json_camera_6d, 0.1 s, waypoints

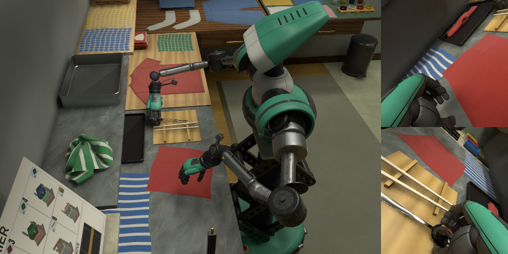R -168 -46 1839, 0 75 67, 0 67 -75, 45, tips 15 19 124, 21 78 125, 4 78 125, -13 78 122, -27 80 110. L 12 207 1413, 2 74 67, 97 15 -19, 31, tips 15 -24 125, 21 -70 125, 4 -70 125, -12 -70 122, -28 -72 109. Base. Camera 1210, 0 -75 -66
{"right": {"position": [-0.168, -0.046, 1.839], "rotation": [1.000, 0.004, 0.002, -0.001, 0.666, -0.746], "gripper": 0.045, "thumb": [0.015, 0.019, 0.124], "index": [0.021, 0.078, 0.125], "middle": [0.004, 0.078, 0.125], "ring": [-0.013, 0.078, 0.122], "little": [-0.027, 0.080, 0.110]}, "left": {"position": [0.012, 0.207, 1.413], "rotation": [0.239, -0.654, 0.718, 0.971, 0.148, -0.188], "gripper": 0.031, "thumb": [0.015, -0.024, 0.125], "index": [0.021, -0.070, 0.125], "middle": [0.004, -0.070, 0.125], "ring": [-0.012, -0.070, 0.122], "little": [-0.028, -0.072, 0.109]}, "base": [0.000, 0.000, 0.000]}

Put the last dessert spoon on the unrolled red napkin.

{"right": {"position": [-0.168, -0.046, 1.839], "rotation": [1.000, -0.003, 0.007, 0.007, 0.668, -0.744], "gripper": 0.042, "thumb": [0.016, 0.018, 0.124], "index": [0.021, 0.076, 0.125], "middle": [0.004, 0.078, 0.125], "ring": [-0.013, 0.076, 0.122], "little": [-0.027, 0.077, 0.110]}, "left": {"position": [0.011, 0.207, 1.412], "rotation": [0.239, -0.654, 0.718, 0.971, 0.148, -0.188], "gripper": 0.030, "thumb": [0.015, -0.024, 0.125], "index": [0.021, -0.069, 0.126], "middle": [0.004, -0.070, 0.125], "ring": [-0.012, -0.070, 0.122], "little": [-0.028, -0.072, 0.109]}, "base": [0.001, 0.000, 0.000]}
